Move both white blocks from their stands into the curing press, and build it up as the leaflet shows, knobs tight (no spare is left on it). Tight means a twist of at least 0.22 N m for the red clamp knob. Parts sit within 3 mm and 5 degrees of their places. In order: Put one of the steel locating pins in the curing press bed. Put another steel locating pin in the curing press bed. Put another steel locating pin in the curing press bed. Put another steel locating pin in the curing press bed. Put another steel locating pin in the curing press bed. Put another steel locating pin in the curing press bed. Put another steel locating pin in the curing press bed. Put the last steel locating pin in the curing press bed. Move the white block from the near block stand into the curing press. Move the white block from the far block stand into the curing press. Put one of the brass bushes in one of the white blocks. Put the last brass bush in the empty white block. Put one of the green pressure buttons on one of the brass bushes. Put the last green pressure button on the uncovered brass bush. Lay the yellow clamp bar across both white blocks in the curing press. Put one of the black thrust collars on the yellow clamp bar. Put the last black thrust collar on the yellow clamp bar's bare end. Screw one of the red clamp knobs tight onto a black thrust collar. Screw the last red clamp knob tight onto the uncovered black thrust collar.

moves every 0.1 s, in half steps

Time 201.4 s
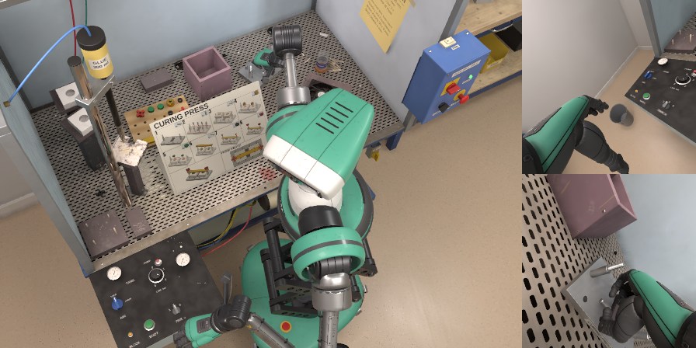C559 R516933630517594529417498556010t517529606i518564607m506543573r490540566l479539560e529817559 L470876342499600500598501518096t515512623i521394624m504394625r487393622l472396602e557880320

R500518500t500501500
R501512502
Rt500501500
hold
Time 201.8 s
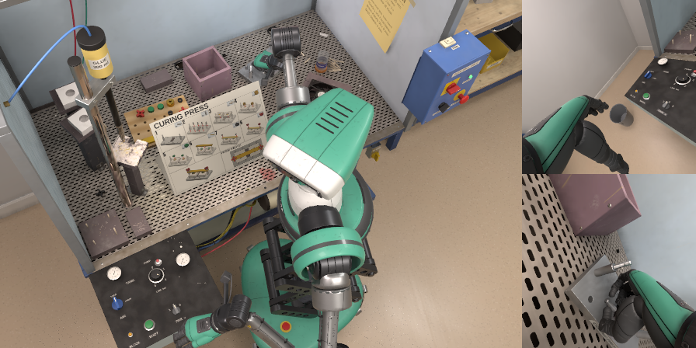C559 R516936631518594529418498557010t517530606i518565608m506543574r490540566l479539560e529819560 L470876342499600500598501518096t515512623i521394624m504394625r487393622l472396602e557880320

hold
R500500500
R500502500
R500504500
R500504500
R500504500
R500506500
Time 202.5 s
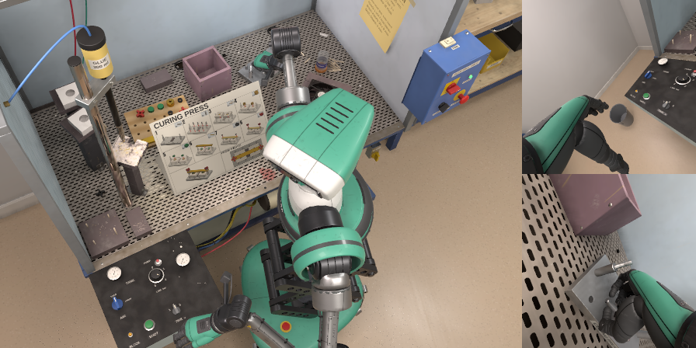C559 R516936631518594529418498557010t517530606i518565608m506543574r490540566l479539560e529820560 L470876342499600500598501518096t515512623i521394624m504394625r487393622l472396602e557880320

Rt500503500i500496500
Rt500505500i500495500
R502504499
Ri500495500
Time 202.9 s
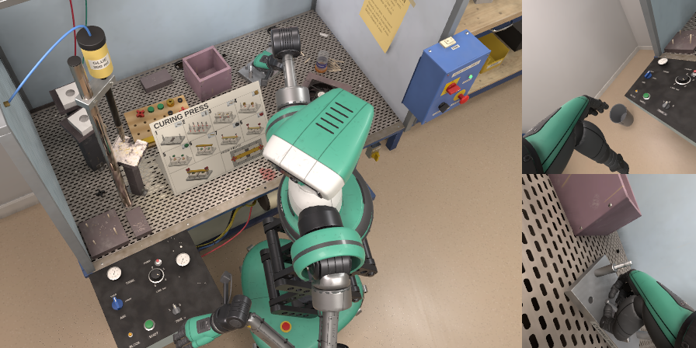C559 R516936631518594529418498557004t517534606i518561608m506543574r490540566l479539560e529820560 L470876342499600500598501518096t515512623i521394624m504394625r487393622l472396602e557880320

Ri500495500
Rt500501500
R502506499t500502500i500495500
Rt500503500
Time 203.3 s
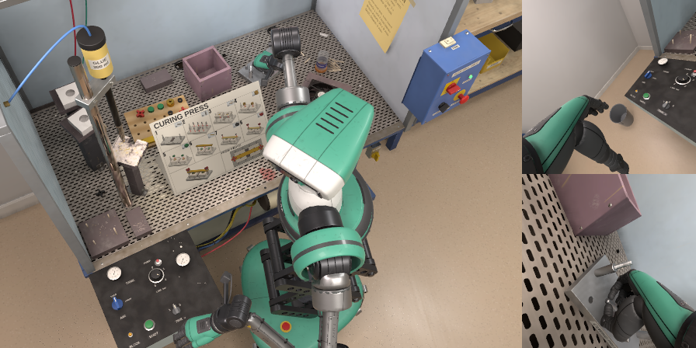C559 R516936631517594529418498557000t517535606i518558608m506543574r490540566l479539560e529820560 L470876342499600500598501518096t515512623i521394624m504394625r487393622l472396602e557880320

Rt500501500i500495500
Rt500500499i500499499m500500499
R503504497t501502498i501497498m500500497r500500497l500500498
hold
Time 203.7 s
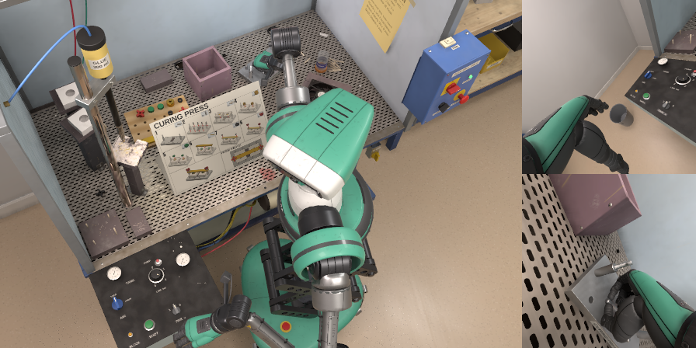C559 R516936631518594529418498557000t517536606i519557607m506543573r490540565l479540559e529820560 L470876342499600500598501518096t515512623i521394624m504394625r487393622l472396602e557880320

R502504499t501503499i501496499m500500497r500500497l500500497
Rm500500497r500500497
Rm500500497r500500497l500500498
Rm500500497r500500497l500501498
Rm500500497l501501498
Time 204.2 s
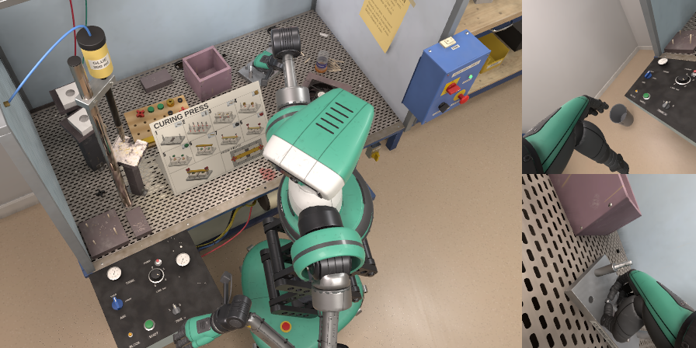C559 R516936631518594529418498557000t518536606i519557607m506544568r490540560l479540555e529820560 L470876342499600500598501518096t515512623i521394624m504394625r487393622l472396602e557880320

Rm500500497r500501498l500501498
hold
Rm500501498l500501498
R502502499t500504498i500495498m500501498r500501498
R502500499t500505498
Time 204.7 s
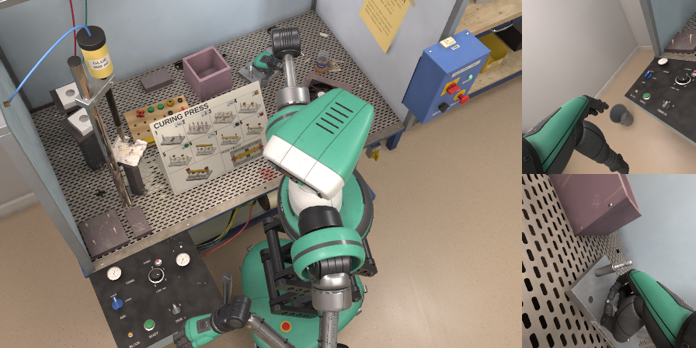C559 R516936631518594529418498557000t518536606i519557607m506544564r490541558l478542552e529820560 L470876342499600500598501518096t515512623i521394624m504394625r487393622l472396602e557880320

R502494499l500500499
R500490500m500500499r499501499
R499484498491498505500t501503499i501497499
R499484498479496515500t500502499i500498499m500500501r500501501l500500501
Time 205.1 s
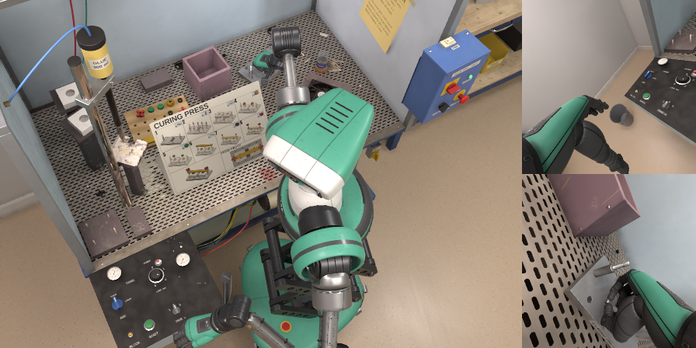C559 R516935630517595527418498557000t517536606i519556608m506545563r490542556l478542551e529818560 L470876342499600500598501518096t515512623i521394624m504394625r487393622l472396602e557880320

R499486496471500518500m500500503r500500502l501499502
R498490488468504521500r500499502
R496490485468506521500m500500503r500499502l501499502
R495492481469506522500
